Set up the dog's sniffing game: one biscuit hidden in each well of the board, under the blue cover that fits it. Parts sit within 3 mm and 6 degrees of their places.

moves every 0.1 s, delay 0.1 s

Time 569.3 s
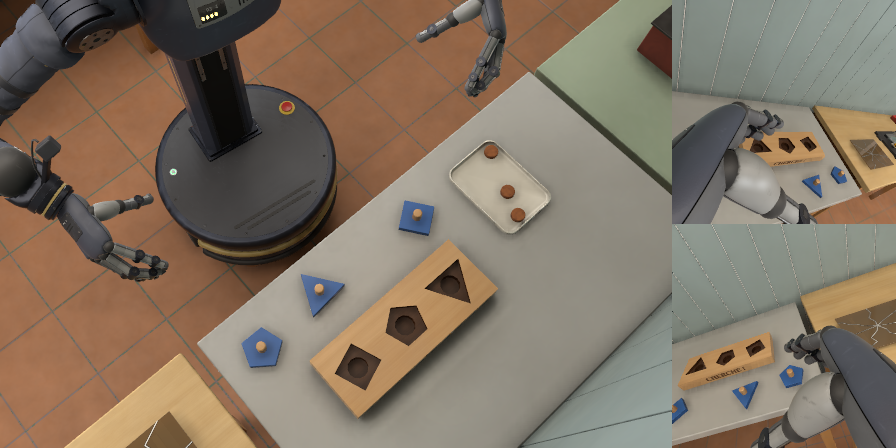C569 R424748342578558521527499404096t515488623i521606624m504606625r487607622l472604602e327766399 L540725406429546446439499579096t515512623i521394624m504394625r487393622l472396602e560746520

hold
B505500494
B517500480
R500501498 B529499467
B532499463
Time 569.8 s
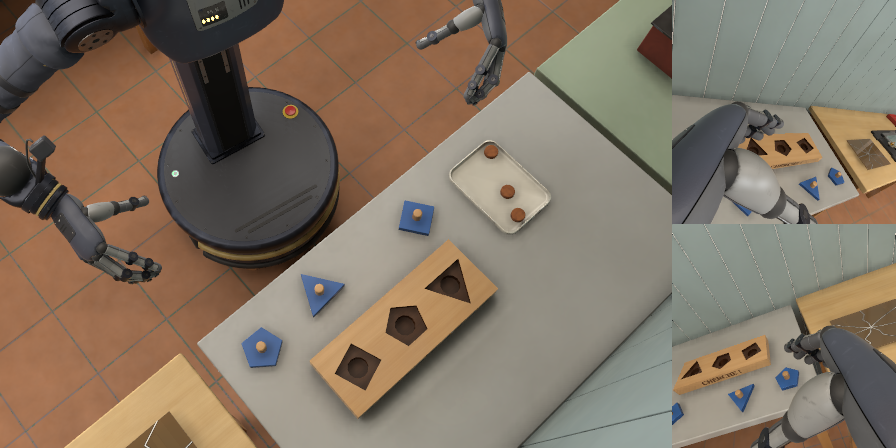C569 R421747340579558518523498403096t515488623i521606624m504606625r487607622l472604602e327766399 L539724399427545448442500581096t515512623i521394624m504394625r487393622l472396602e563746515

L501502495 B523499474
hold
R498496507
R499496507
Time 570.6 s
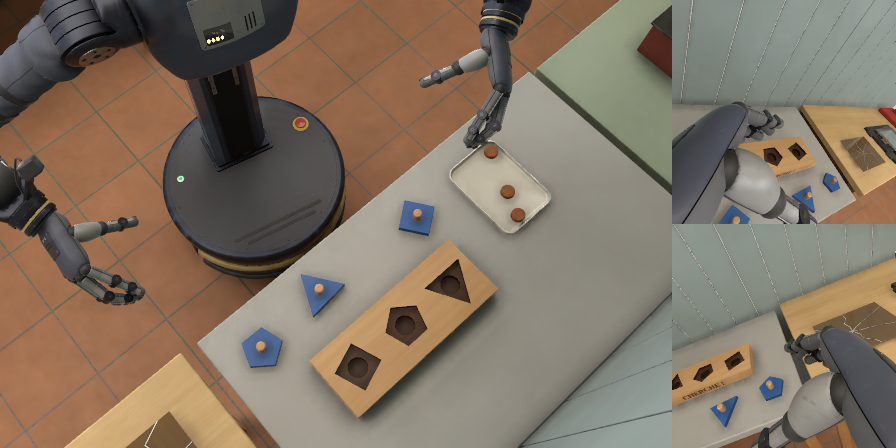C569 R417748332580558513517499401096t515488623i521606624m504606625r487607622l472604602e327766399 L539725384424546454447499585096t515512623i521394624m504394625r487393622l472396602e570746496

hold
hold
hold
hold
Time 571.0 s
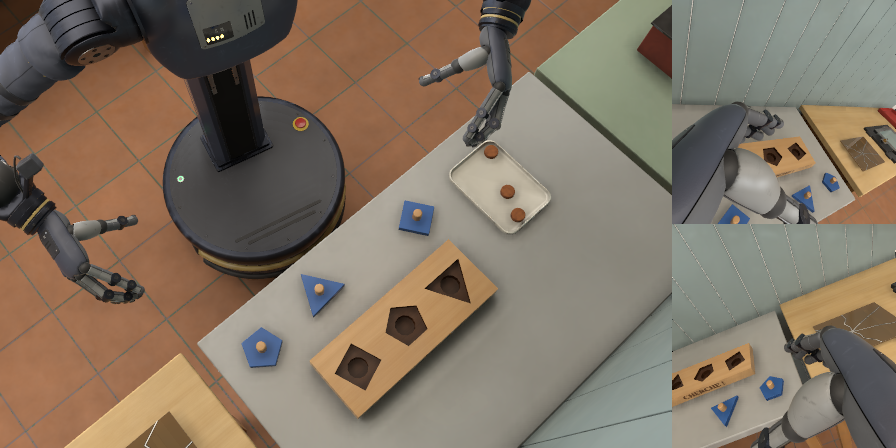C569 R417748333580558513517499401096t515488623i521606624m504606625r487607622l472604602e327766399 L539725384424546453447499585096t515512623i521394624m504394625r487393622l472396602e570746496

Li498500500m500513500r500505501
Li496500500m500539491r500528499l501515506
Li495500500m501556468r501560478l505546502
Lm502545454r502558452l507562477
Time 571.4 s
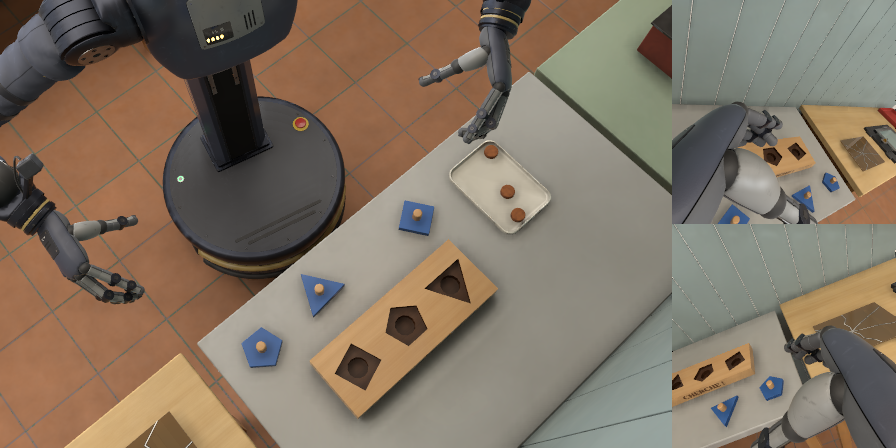C569 R417748333580558513517499401096t515488623i521606624m504606625r487607622l472604602e327766399 L539725384424546453447499585088t515512623i518395624m504423620r487414622l473406607e570746496

Li498500500m502521461r505532448l506545454
Ll503516461
Ll500501479
Ll501500494
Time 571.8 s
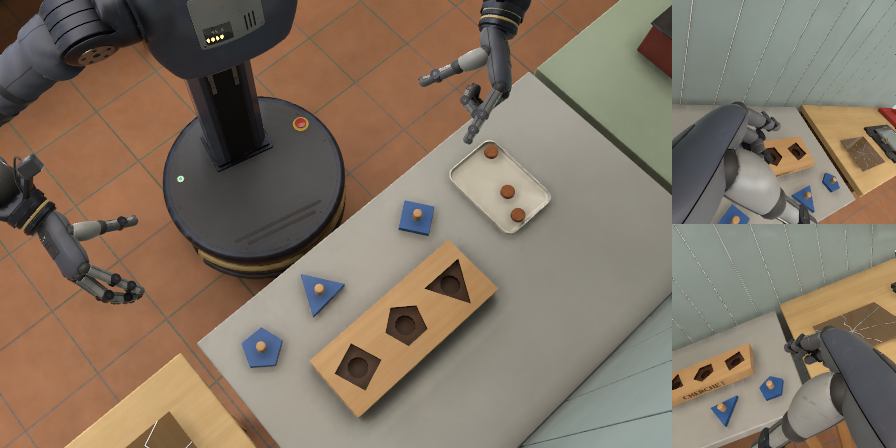C569 R417748333580558513517499401096t515488623i521606624m504606625r487607622l472604602e327766399 L539725384424546453447499585072t515512623i515395624m506456575r490460567l478461563e570746496

L503504501501499499500t500494502i500506502l501500497
L509514503503496497500t500488501i500511501
L517526505505493495500t500489501i500512501
L523536507505492495500t500489500i500511500l500500499
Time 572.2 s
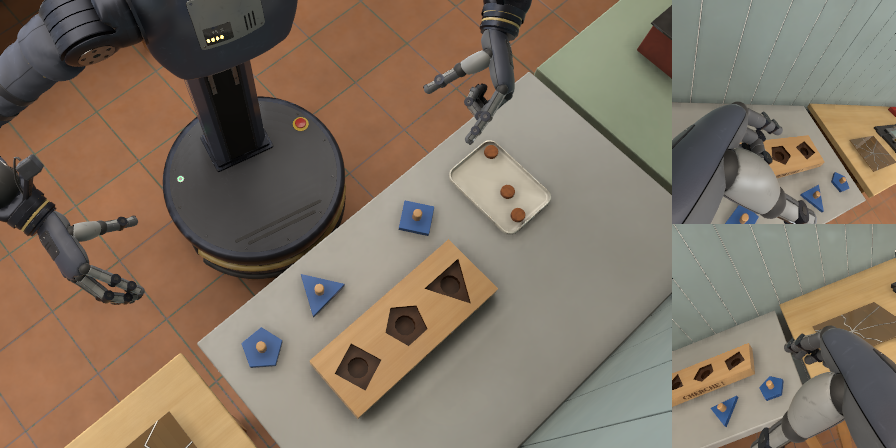C569 R417748333580558513517499401096t515488623i521606624m504606625r487607622l472604602e327766399 L542729385428549452444498583058t515503625i515404626m506456575r490460566l479461560e570745498

L526541507505493494500t500490500i500512500
L528543507506493494500t500489500i500512500
L528543507506492494500t500489500i500511500
L528543507506492494500t500490500i500510500
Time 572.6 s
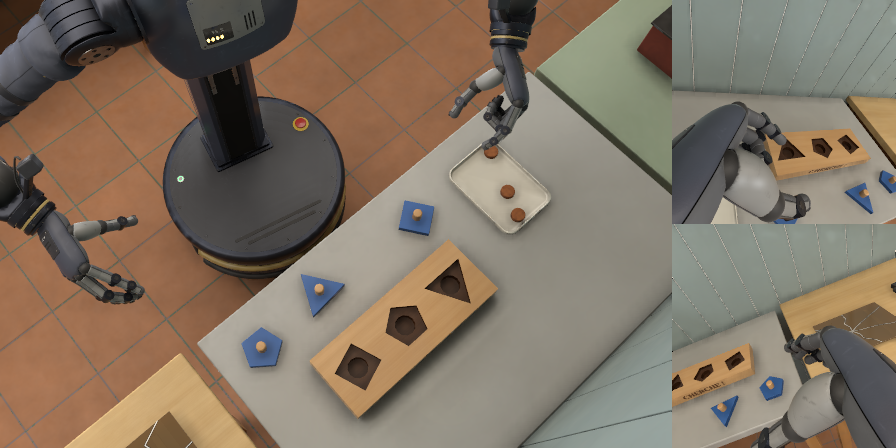C569 R417748333580558513517499401096t515488623i521606624m504606625r487607622l472604602e327766399 L554748388438559449434497575038t515491625i515419626m506456575r490460566l479461560e566750505

L528543507506492494500t500491500i500505500
L528543507505492494500t500501500i500503500
L528543506505492495500t500490498i501514497m500500498r500499498l500500499
L527543506506492495500t500497500i500501500m500500499r499500500l501500500
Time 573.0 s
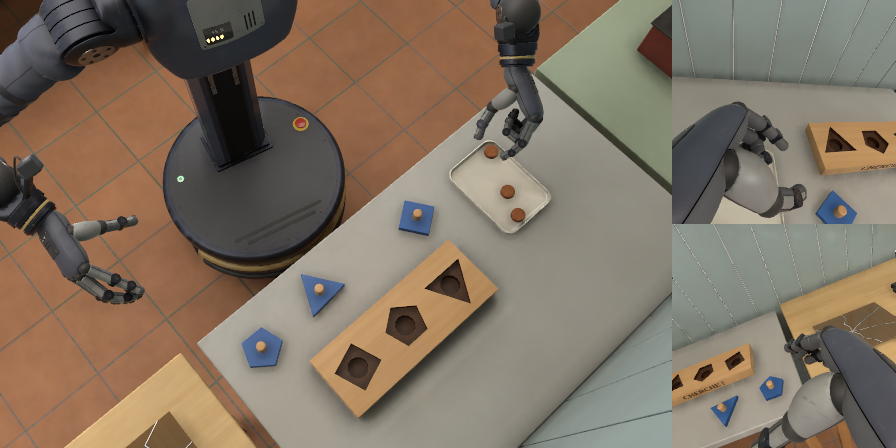C569 R417748333580558513517499401096t515488623i521606624m504606625r487607622l472604602e327766399 L567768391450568447425497566027t515483625i516426626m506456575r490460566l479461559e561757510

L527543506506493494500t501488498i501509498m500500499r500500499l500500499
L528543505506493494500t500502500i499494501m500500501r500500501l500500501
L526540504506492494500
L521532502505492494500t499505501
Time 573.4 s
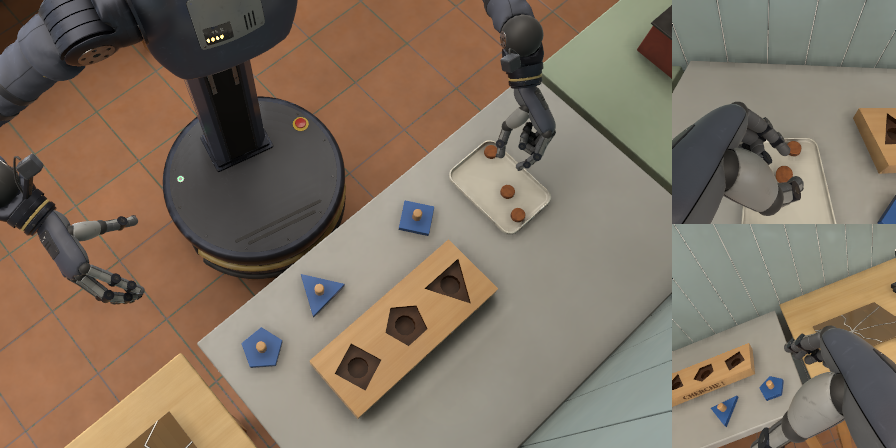C569 R417748333580558513517499401096t515488623i521606624m504606625r487607622l472604602e327766399 L580787394462577449418498557018t516476624i516431625m507456574r490460566l479461559e558761510

L515522500504493495500
L507510500503496497500
hold
hold
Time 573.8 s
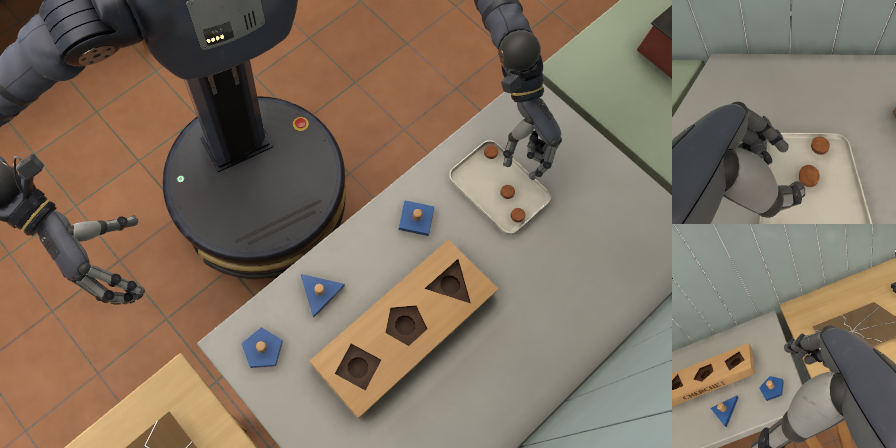C569 R417748333580558513517499401096t515488623i521606624m504606625r487607622l472604602e327766399 L586796394471582450414500551023t515480624i515427625m507456574r490460566l479461560e557765508

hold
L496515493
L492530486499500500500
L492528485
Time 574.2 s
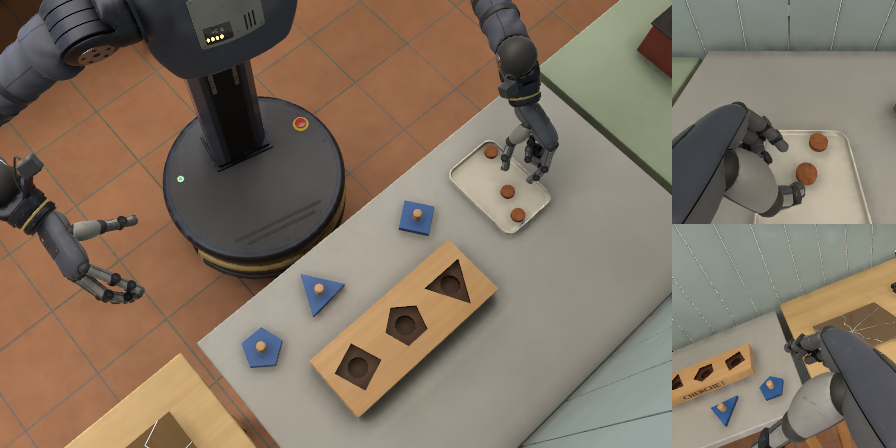C569 R417748333580558513517499401096t515488623i521606624m504606625r487607622l472604602e327766399 L584802391471581450414500551023t515480624i515427625m507456574r490460566l479461560e555769505

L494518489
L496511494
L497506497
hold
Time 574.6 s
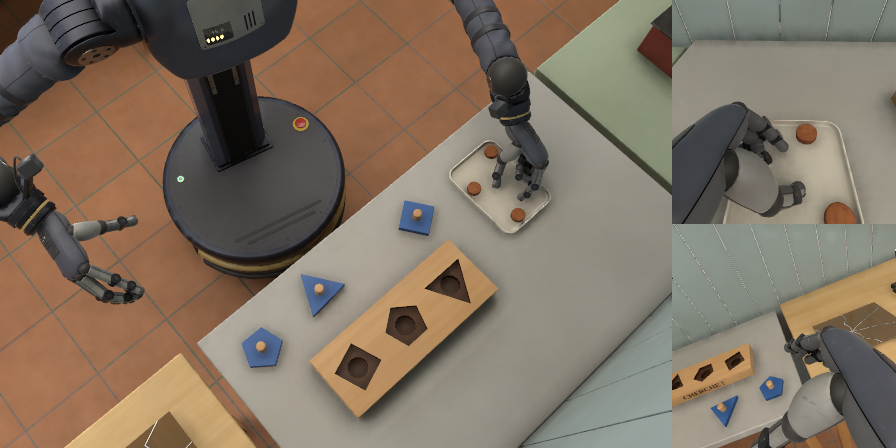C569 R417748333580558513517499401096t515488623i521606624m504606625r487607622l472604602e327766399 L582807388471581449414500551023t516479624i515427625m507456574r490460566l479461560e553773502

hold
hold
L500496500t498501500i500499500
L498487500501501500500
L492480504500508500500
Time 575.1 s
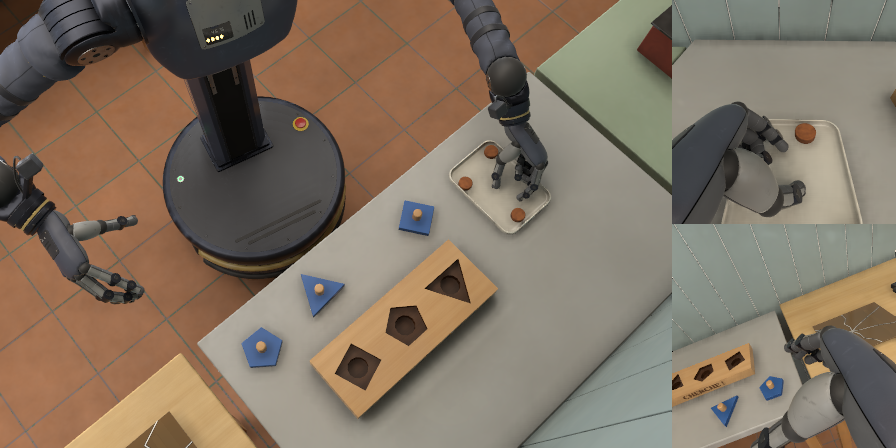C569 R417748333580558513517499401096t515488623i521606624m504606625r487607622l472604602e327766399 L582807388470581450414500551023t515479624i515427625m507456574r490460566l479461560e553773502

L484479509500515500500t501500500
L477485513500518500500t501500500
L472492514500519500500
L475496512500519499500
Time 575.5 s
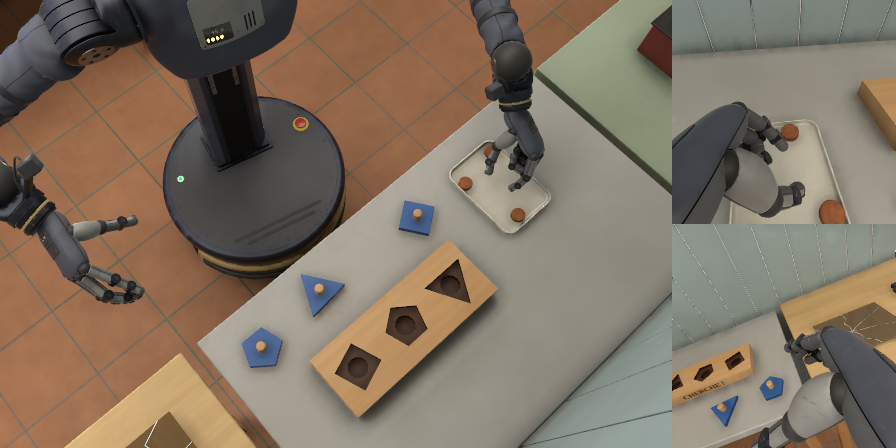C569 R417748333580558513517499401096t515488623i521606624m504606625r487607622l472604602e327766399 L575799391462582456425500566024t515480624i515426625m507456574r490460566l479461560e558763507

L482498509500517499500
L491499504500511500500
L498500501
hold
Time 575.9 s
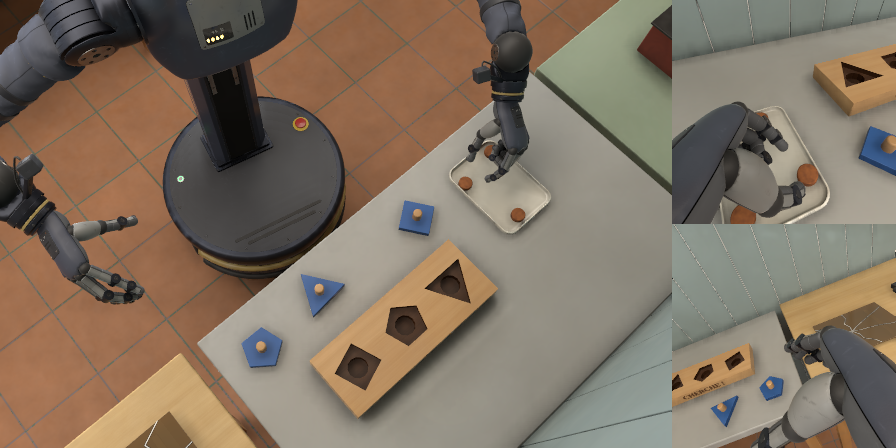C569 R417748333580558513517499401096t515488623i521606624m504606625r487607622l472604602e327766399 L566798395454582467443501582024t515480624i515426625m507456574r490460566l479461560e560756511

hold
L495510497
L490518493501499501500
L490519492
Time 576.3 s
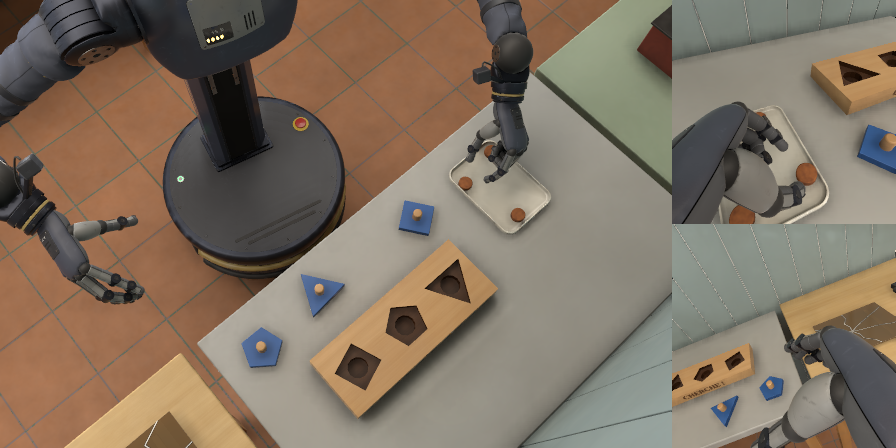C569 R417748333580558513517499401096t515488623i521606624m504606625r487607622l472604602e327766399 L565799395453582467443500582024t515480624i515426625m507456574r490460566l479461560e560757510

L492516494500500500500
L494511496
L496505497
L498502499
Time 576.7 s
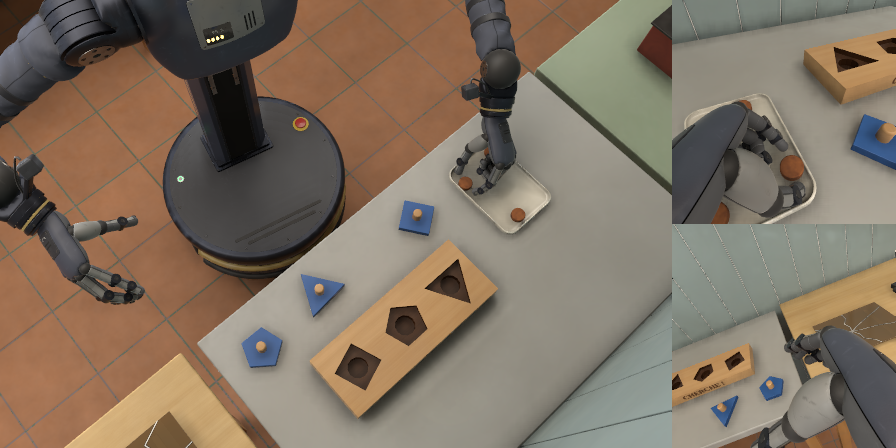C569 R417748333580558513517499401096t515488623i521606624m504606625r487607622l472604602e327766399 L561807392453582467443500582024t515480624i515426625m507456574r490460566l479461560e558764507

hold
hold
Rm500499500
Ri498500500m500485500r500492501l500499501 Lt499500500
Ri496500500m500453485r500462496l502480507
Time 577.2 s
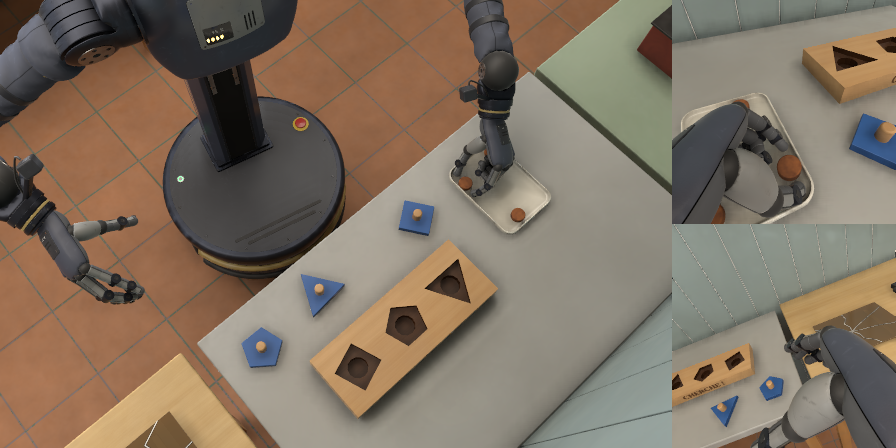C569 R417748333580558513517499401096t515488623i521606624m504605625r487606622l472604602e327766399 L561807392453582467443500582023t515480624i515426625m507456574r490460566l479461560e558764507

Ri495500500m501445465r502438471l505448498
Rm502460454r502448450l507438471
Ri498500500m502484465r503476452l505461452
Rr501496474l502488464
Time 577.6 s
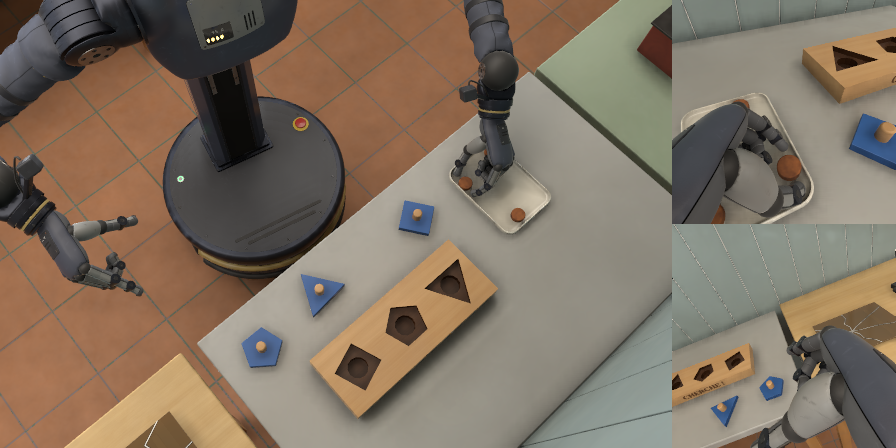C569 R417748333580558513517499401072t515488623i516604624m505546584r490541582l478542588e327766399 L561807392453582467443500582023t515479624i515426625m507456574r490460566l479461560e558764507

Rl500501484
Rr500500498
R502503499500501501500t500508501i500492501r500500499l500500497 L500501500t500492500i500508500
R506509496500502502500t500512501i500489501 Lt499488500i500512500
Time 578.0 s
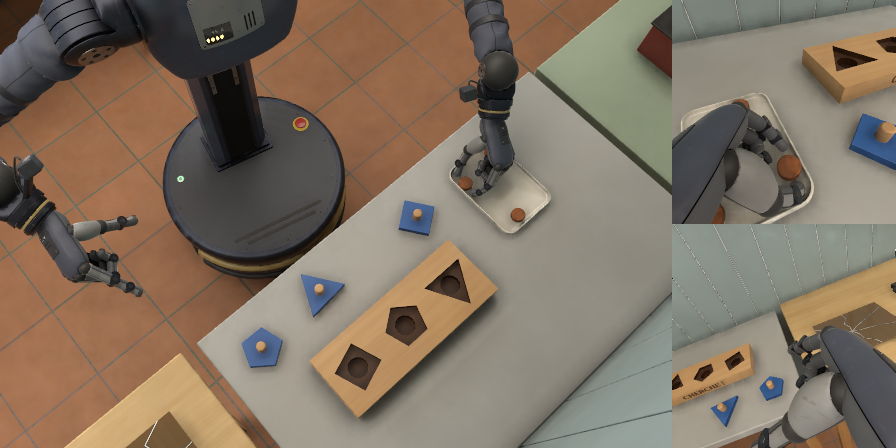C569 R417748333580558513517499401071t515488623i515605624m506544574r490540567l478539561e327766399 L561807392453582467443500582023t515479624i515427625m507456574r490460566l479461560e558764507

R511516492500503502500t500513501i500488501 L500502500t499495500i500506500
R516522489500504502500t500513500i500487500 Lt500496499i501504499m500500499r500500499l500500499
R518526487500504502500t500513500i500486500 Lt500494498i501506498m500500497r500500497l501500497
R519528487500504502500t500513500i500488500
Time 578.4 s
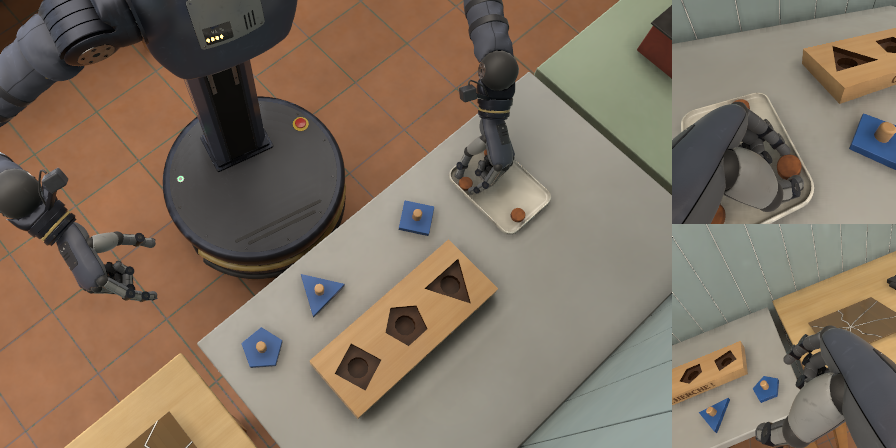C569 R424758328578561509511500401042t515507624i515585625m506544574r490540566l478539560e327764395 L561807392453582467443500582013t516473624i516434625m507456573r490460565l479461559e558764507

R519528487500504503500t500512500i500487500 L500497500t499493499i500506499m500500497r500500497l501499497
R519528487500504503500t500510500i500490500 L500488500m500500497r500500497l501500497
R519527486500504502500t500508500i500495500 L496482492500499500500i500505499m500500497r500500497
R519527486500505502500t500502500i500497500 L490482478500498500500t500497499i500503499m500500497l500499498
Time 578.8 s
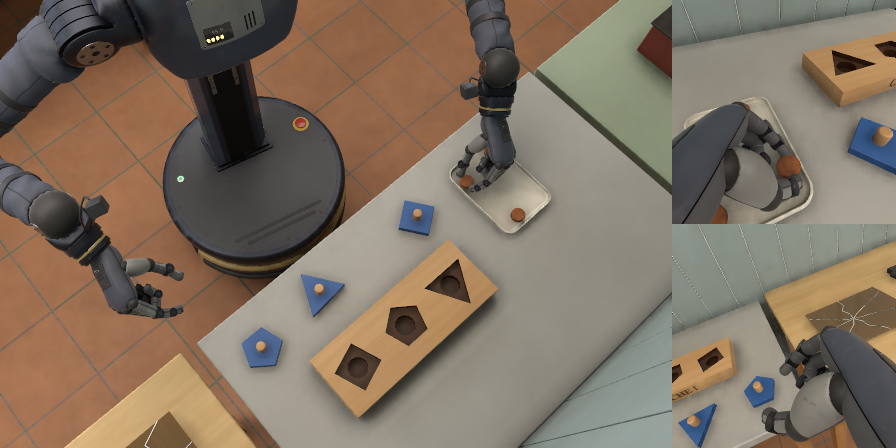C569 R431769323577564505506500400024t515519624i515573625m506544574r490540566l478539560e329764390 L561804391453582467442500582011t515472624i515435625m507456570r490460562l479461555e558763507

R519528486500505503500t500502500 L485485466500497500500r500499499
R520528487500504503500t500502499i500495499m500500499r500500499l501500499 L482488459500496500500
R520528487500504502500t500502500i499500500m499500500r500500499l501500500 L480491456500496500500t500496499
R520527487500504502500t500503500i500497500m500500499l500500499 L479493456500496500500
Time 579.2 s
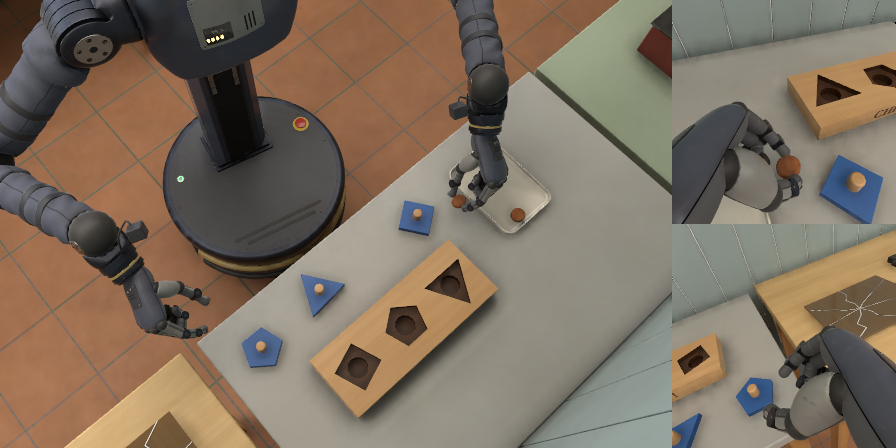C569 R441783316574567500499500400019t515523624i515569625m506544574r490540566l479539559e342776385 L553797373455582465438499578011t515472624i515435625m507456567r491459560l479460554e558774489

R521526487500504503500t500499500i500502500m500500501r500500501l500501500 L479494456500496500500
R521524488500504503500t500499500i500501500 L480495456500496500500
R519520490500504502500l500500501 L480496456500496500500
R516515492500504502500 L479497457499496500500
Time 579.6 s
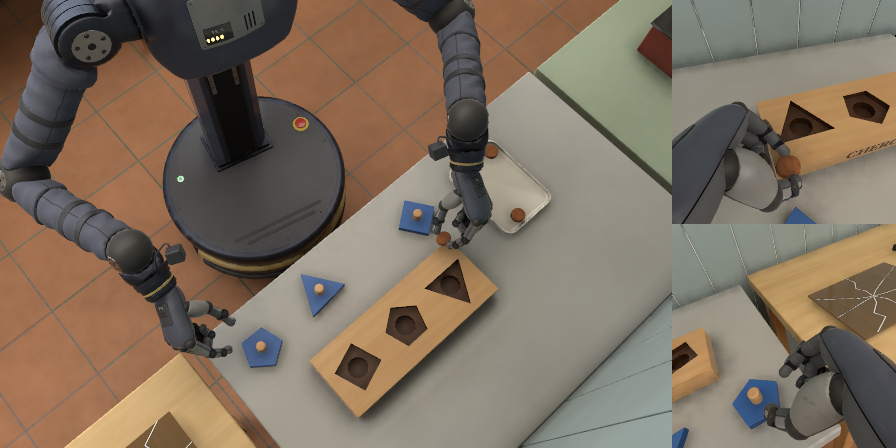C569 R449793311571570496494501400019t515523624i515571625m506544575r490540566l479539559e352783383 L545795356457582463434499575011t515472624i515435625m507456567r491459560l479460554e554780472

R510508495500503502500 L479498457499496499500
R504503498 L480499456500496499500
L480499456500497500500i501504499l500500501
L479501456500496500500t501495499i501505499
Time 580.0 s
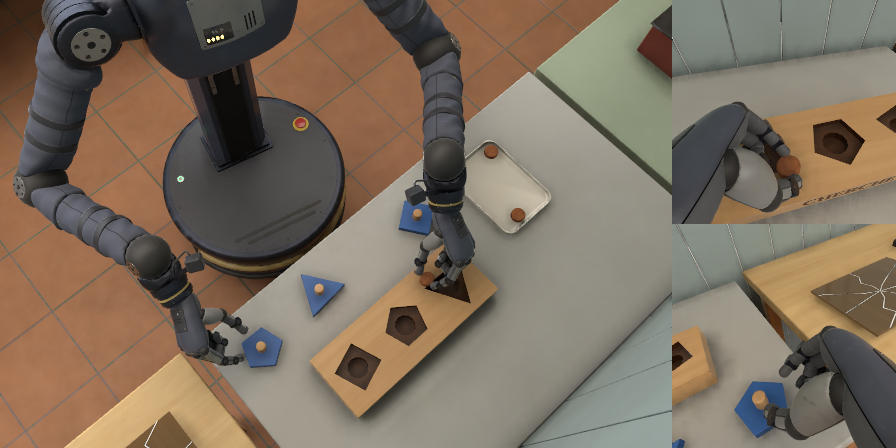C569 R453796309570571494491501400020t515523624i515571625m506544575r490540567l478539560e359787382 L536795336459582460430499571011t515472624i515435625m507456567r491459560l479460554e546784451

L481503461500496500500t501494499i501506499m500500499r499499499l500500499
L485505470499496500500t501493499r499499498
L491505482m500499498
L497502493t500495499
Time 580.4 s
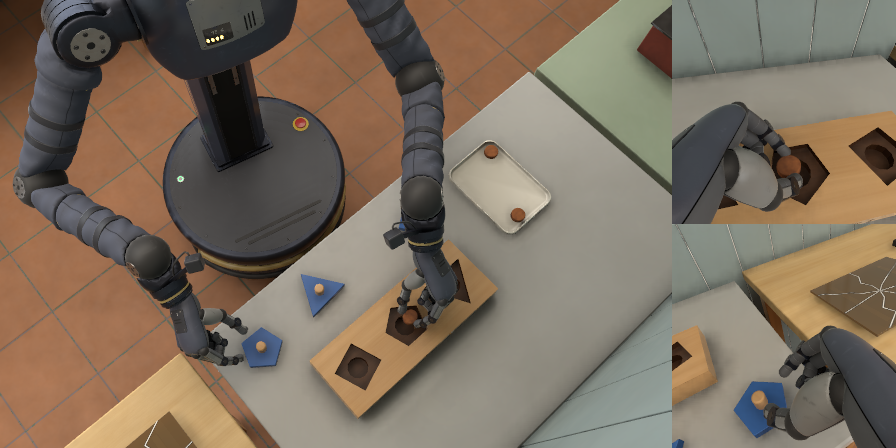C569 R453796309570571494491501400020t515523624i515571625m506544575r490540567l478539560e359787382 L528796320461582458426499567010t516471624i515435625m507456566r490458559l478459553e536783434

L500500499500499500500t500497499i500504499m499500500
Lm500501501r500500501l500500501
Lm500501502
R504504501 L500505500t500498500i500502500m500500501
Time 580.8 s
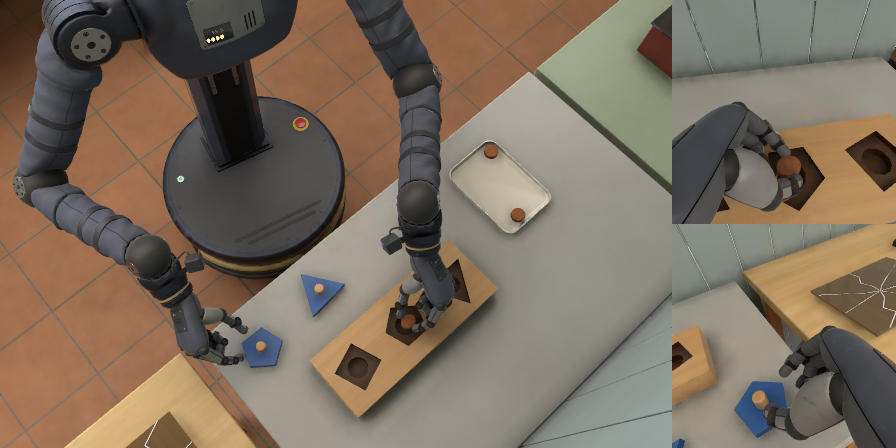C569 R453796309570571494491501400020t515523624i515571625m506544575r490540567l478539560e359787382 L528796319461582458425499567011t516471624i515435625m506456566r490458559l478459554e535783433

R511512501499500500500 L499512500500500499500t500499500i501500500m500499499r500500499l500500499
R516516500 L499514500t500501500i500499500
R515515499 L500509500t500503500i500497500
R512512500 L500504500t500504500i500497500
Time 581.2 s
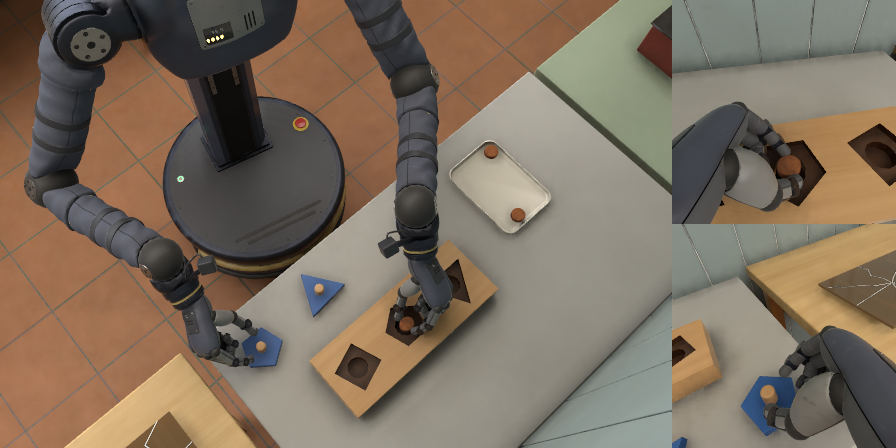C569 R459802309570571493491500400020t515523624i515571625m506544575r490540567l478539560e364790383 L528801319462582458425500567014t516473624i515433625m507455566r490459559l478459553e534784434

R507507500
R503503500 Ll501500501
R501501500 Lt500502500
hold
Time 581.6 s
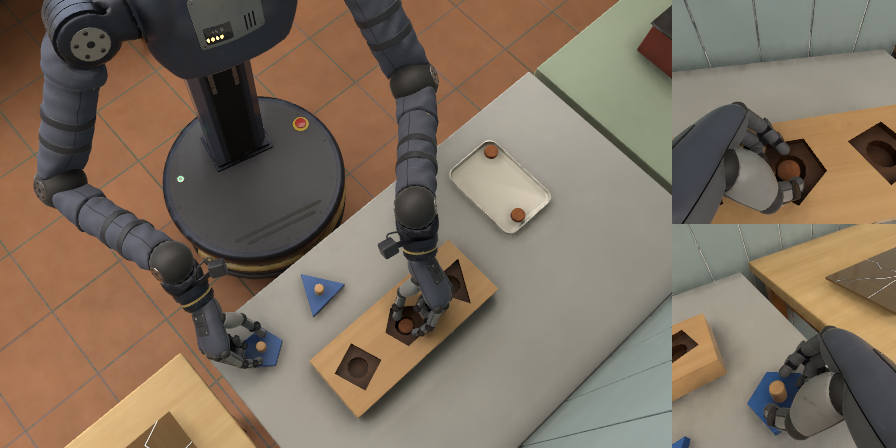C569 R461804309570571493491500400020t515523624i515571625m506544575r490540567l478539560e366791383 L528801319462582458425500567017t516475624i515431625m507455565r490459559l478459554e534784434

Lt500502500
Li500499500
Rt500508500i500493500 L500496500
Rt500512500i500489500 L500488500t499500500e506495498
Rt500512500i501489500 L505483505500497500500m500501503r500500502l500500502
Rt500503499i500497499m500500499r500500499l501500499 L512485515500491500500m500501505r500500503
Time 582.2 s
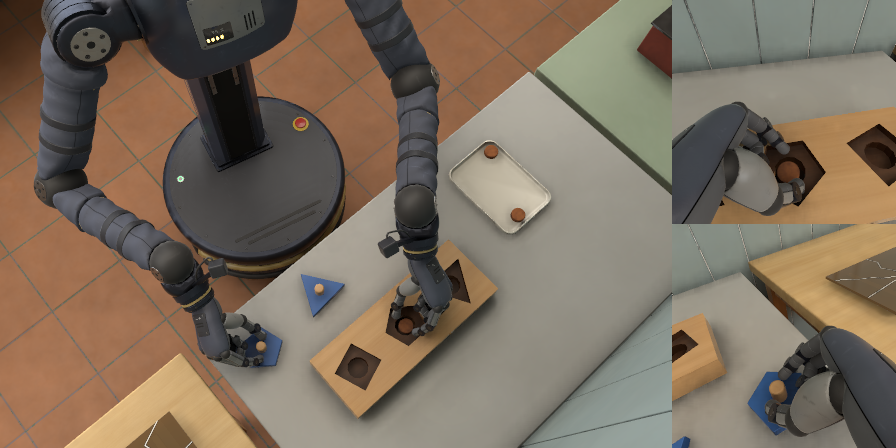C569 R461804309570571493491500400007t515531624i515563625m506544575r490540567l478539560e366791383 L528798319462582457425500566019t516477624i515430625m507455566r490459559l478459554e536783434

Rt501506498i501493498m500500497r500500497l501500498 L518490525500487500500m500500506r500500504l500500503
Rt501511496i502488496l501500497 L523494530500487500500m500500505
R500495500t501513496i502488496m500500497r500500497 L525497531500487500500r500500502
R500487500t501513496i502488496m500500497r500500497l501500497 L525498531500486500500r500500502l500500501
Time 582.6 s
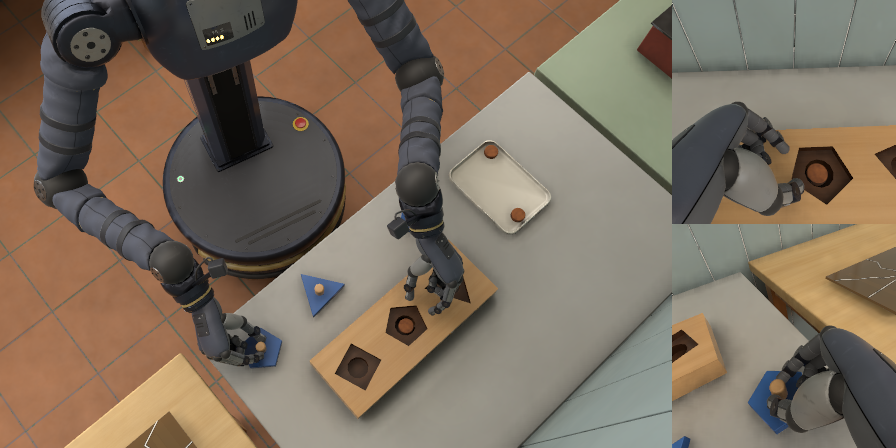C569 R461804309570571493491500400004t515533624i516561625m506544572r490540564l479539557e366791383 L537794330471582451414500551019t515476624i515430625m507456572r490459563l478460557e538786443

R507480500499497501500m500500497r500500497 L525499532500486500500m500500501l500500501
R518476502499492502500m500500497r500500497l500500498 L525500532500487500500r500500502e506505524
R531477504499489502500m500500497r500500497l500500498 L526501531500487500500r500501501e507503524
R541482504498488502500 L526501531500486500500r500501501l501501501e505503522
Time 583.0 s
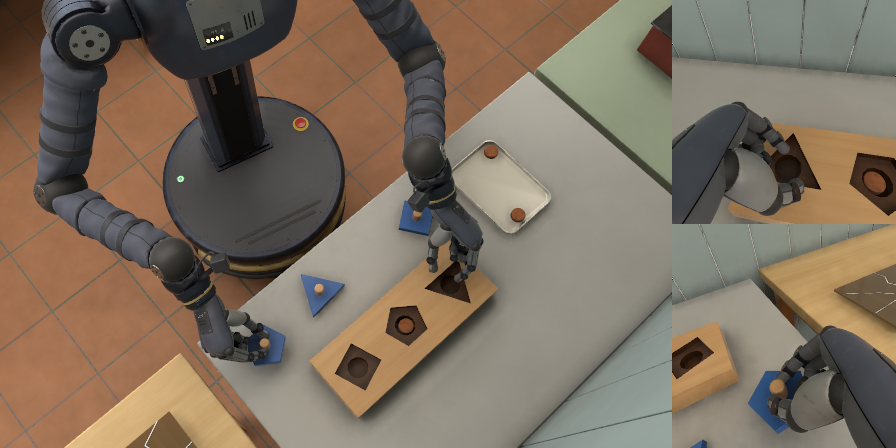C569 R466795309569572498499498400004t515533624i516561625m506544568r490540560l479539555e370788376 L549794344482582445405500532018t515476624i515430625m507456574r490459565l478460558e540789454

R546488505498488502500m500500497r500501497l500501498 L525501531500486500500r500501501
R547490505498488502500 L525502530500487500500
R547493505498488502500t502513496m500500497 L525502530500487500500l500501501
R547495505498489502500r499501499l500501499 L525502531500486500500
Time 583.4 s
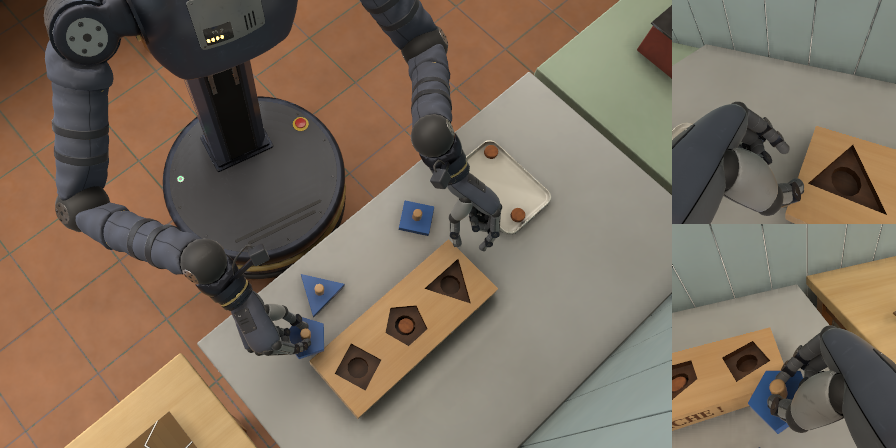C569 R484790312566574507515496401004t515533624i516561625m506544565r490540558l479540552e382786369 L559794356492582443401500514018t515476624i515430625m507456574r490460566l479461559e541790461

R548496505498489502500e535488485 L526503531500486500500e503501520
R548498506498488502500 L526504530500487500500e503499520
R548500505498488502500m500501499r500502499l500501499 L526504529500487500500e501500518
R548501505498488502500 L526505528500486500500e500501515
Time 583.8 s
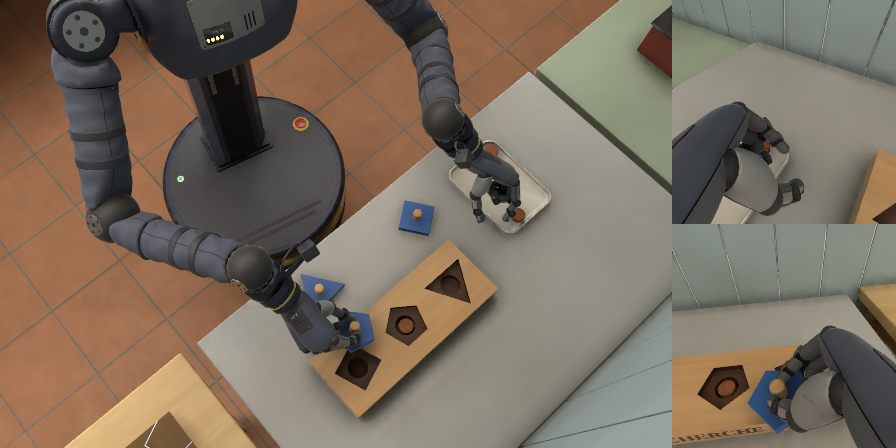C569 R505789314561577517533494406004t515533624i516561625m507544563r490541557l478541552e398781362 L571795370504581442400500493018t515476624i515430625m507456574r490460566l478461560e542791470

R542503505498489502500 L523505524500486500500e499501510
R532506504498489502500 L517506517500486500500
R520505502498491501500 L510504510500489500500
R508502500 L504501504
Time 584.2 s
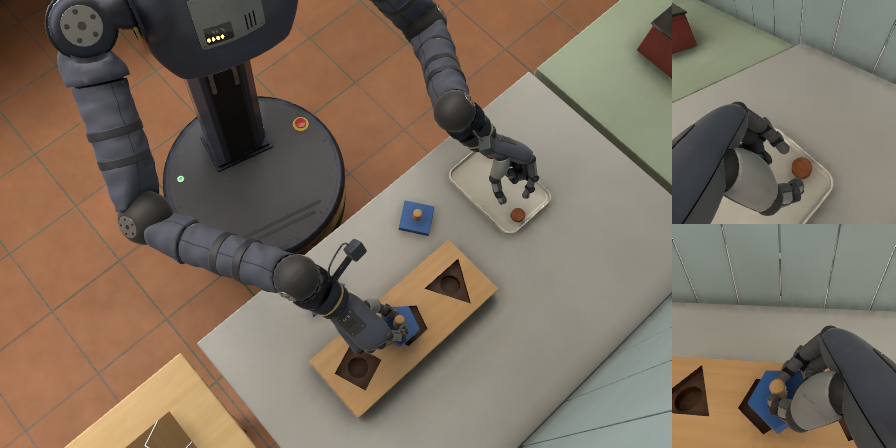C569 R525791317554580526552493415005t515533624i516561625m507545563r490543556l478542551e415773359 L582798381517581444405500470018t515476624i515430625m507456574r490460566l478461560e541792474

hold
hold
R499500500
R500503501500501500500 L501505496t500503500i500497500
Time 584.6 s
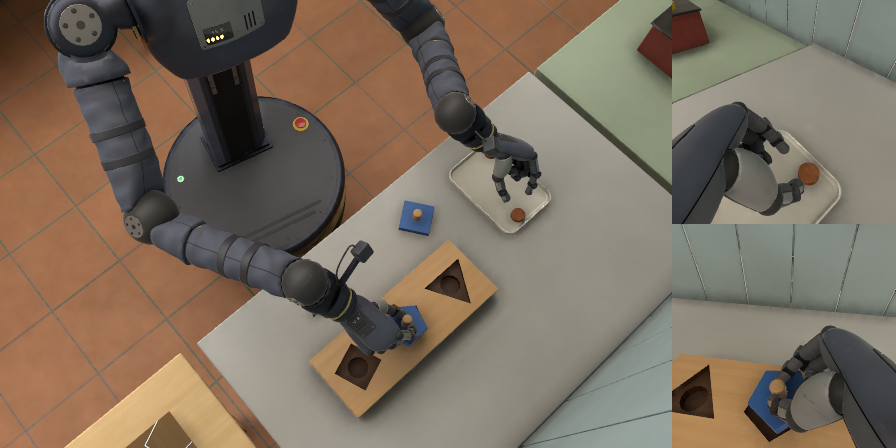C569 R526791317554580526553492416005t515533624i516561625m507545563r490543556l478542551e416773359 L583798382519581444405500468018t515476624i515430625m507456574r490460566l478461560e541792474

R501507504501503501500 L503514490
R502509505501503501500 L503518487
R501507503 L503517488
R500505501 L503513491
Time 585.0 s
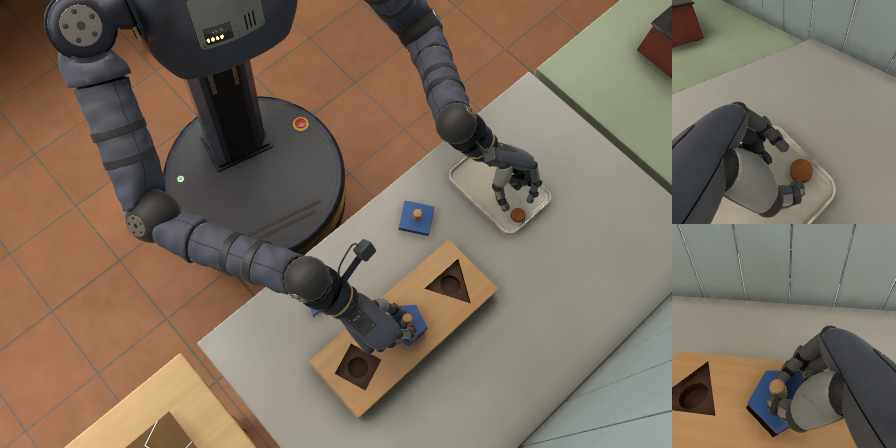C569 R526794318554580525550493414005t515533624i516561625m507545563r490543556l478542551e416775360 L584803378518581445405500468022t515479624i515427625m507456574r490460566l478461560e539793472

R500503501501500499500 L502508494
R500503501503500498500 L501504497
R500505499505500497500
R499507498507500496500
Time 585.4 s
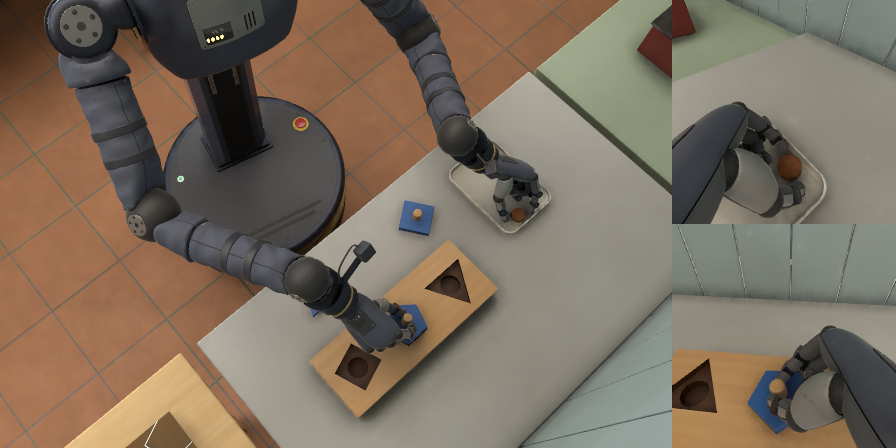C569 R526795319555579527550494414005t516533624i516561625m507545563r490543556l478542551e416776361 L585807375519581444405500468023t515479624i515427625m507456574r490460566l478461560e538793470

R498508497508500495500
R498507497507500496500
Rt501510497i501485495 Li499499500
Lt499501501
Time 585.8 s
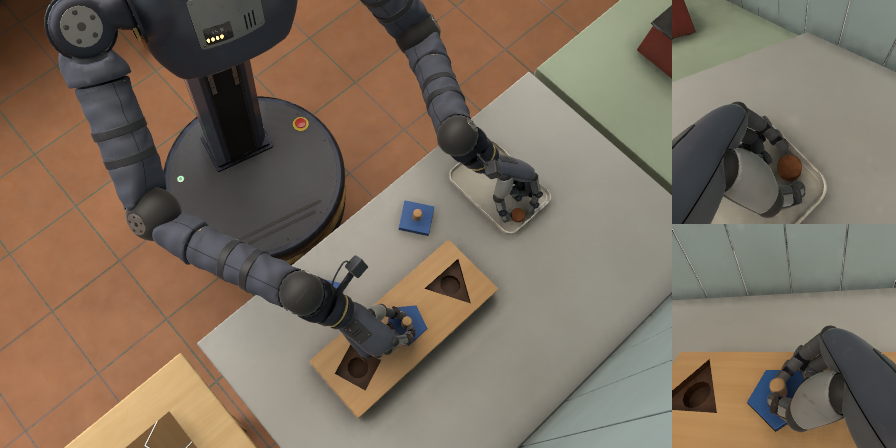C569 R526798318560572535550500413004t516534624i516562625m507545563r490543556l478542551e415776362 L585807375518581444405500468023t516479624i516427625m507456574r490460566l478461560e538793470

hold
Rt502512496i502487496
Rt501506498i501494498 Lt499492500i500509500
Rt499500500i500499500 Lt499497499i500503499
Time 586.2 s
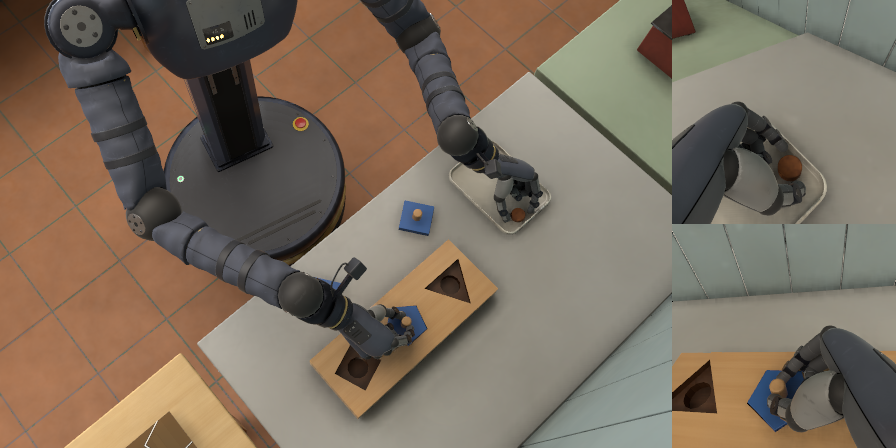C569 R526798318560572535550501413005t516533624i515561625m507545563r490543556l478542551e415776362 L585807375518581444405500468023t516479625i515427625m507456574r490460566l478461560e538793470

R499500500t500499500i500501500 Lt500491498i501507499m500500499r500500498l501499498
R499499500t500497500i500503500 Lt500490498i501507499m500500497r500500497
R498494498t500496500i500503500 L500501500i501507499r500500497l501499497
R495486497t500493500i500507500m500500502r500499502l500499501 Lt500494499m500500497r500500497
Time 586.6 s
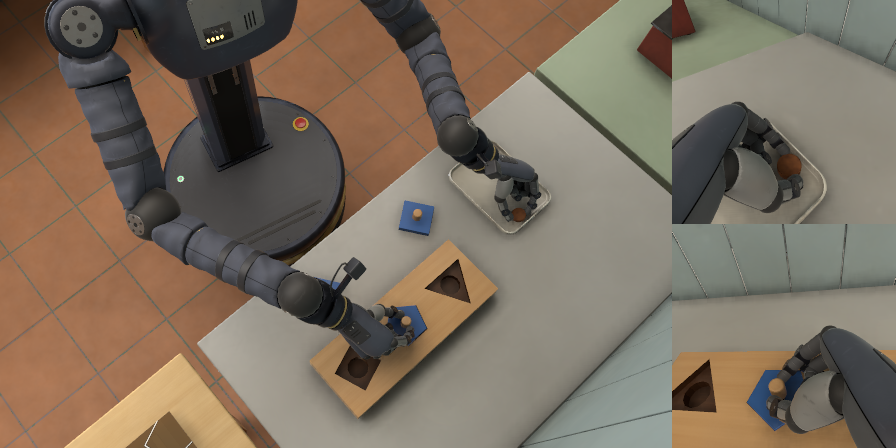C569 R525798318560572536550501413009t516531624i515564625m507545563r490543556l478542551e415777362 L585807375518581444405500468013t516472624i515433625m507456572r490460564l479460558e538793470

R488481499500504500500t500493500m500497504r500497503l501497503 L500496500m500500497r500500497l500500498
R479480503500510500500m500498507r500498506l500499504 L500488500m500500497r500500497l500500498e506496498
R470485509500515500500m500499507r500499504l500499503 L494480494500503499500m500500497r500500497l500500498
R463491516500517500500m500500506l500501504 L483478483500509499500t500498500i500503500r500499498l500499498
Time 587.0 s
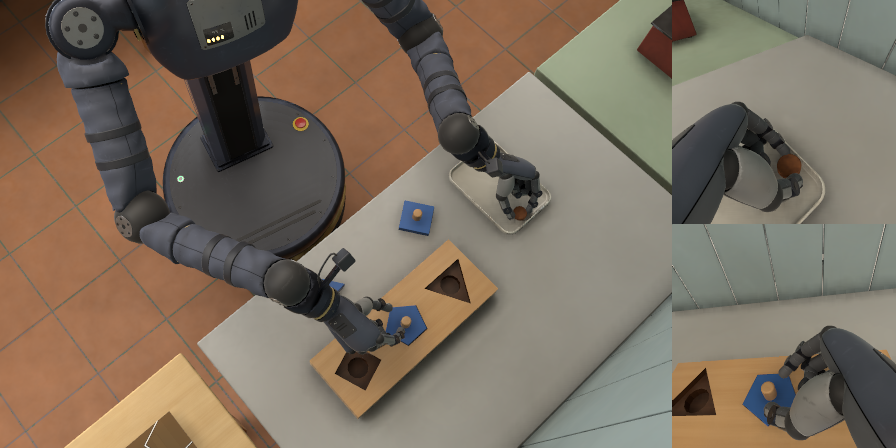C569 R518790318563572529541501409018t515524624i515570625m507543568r490540561l478540554e410778361 L585804375518581444405500469011t516471624i516434625m507456568r490460561l479460555e539793470

R459498519500516500500m500501504r500500502l501499504 L473481473500513500500l500499499
R459502520500516500500m500500502r500500502l501499504 L467485466500514500500r500499500
R460505521500516500500m500501502r500500502 L464490463500514500500t500496499i500504499m500500501l500500501e497497475
R461507522500516500500r500500502 L464493463500514500500e497497475
